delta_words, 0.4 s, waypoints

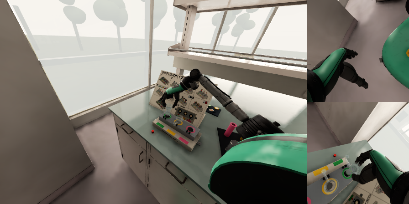R 114 347 510, -5 100 -5, -98 -4 19, 34, tips 15 22 124, 24 72 126, 7 70 125, -10 43 55, -22 42 51. L -312 926 -182, -7 98 -20, 47 -14 -87, 96, tips 15 12 123, 21 -106 124, 4 -106 125, -13 -107 122, -28 -104 102. Base. Head -32 28. Camera 1344, 3 54 84, 100 -5 0

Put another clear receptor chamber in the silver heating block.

R right 1 down 11 away 1 ccw 1 close 14t502517496i499490498m500494498r500499501l501500500 L right 0 B500500500 E501500
